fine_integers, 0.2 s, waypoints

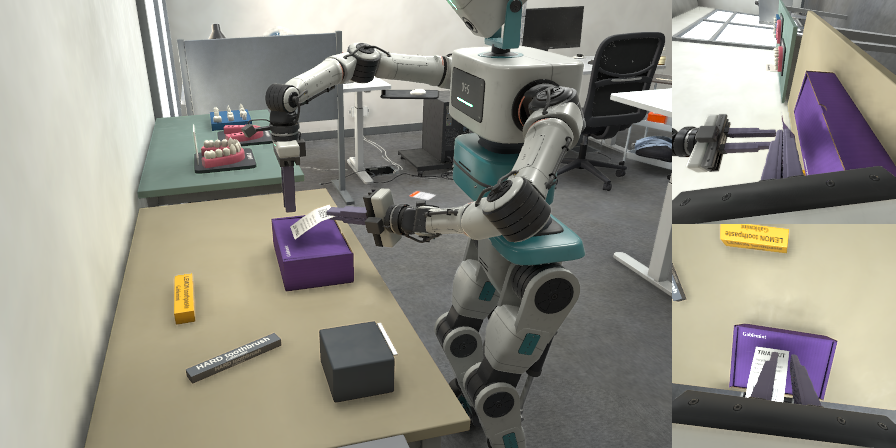R 575 -10 967, 0 0 -100, 6 -100 0, 23. L 472 30 950, 69 -70 -15, -23 -2 -97, 0. Base. Camera 640 1265 1482, -13 -90 -41, -99 15 -3
57467,-1001,96680,-31357,-992,-16,2280,47221,2968,95033,-9846,18904,-17466,20,0,0,0

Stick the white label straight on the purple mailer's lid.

57413,-996,96687,-31349,-992,-12,2280,47550,340,95000,-9874,18956,-17338,0,64,1,1
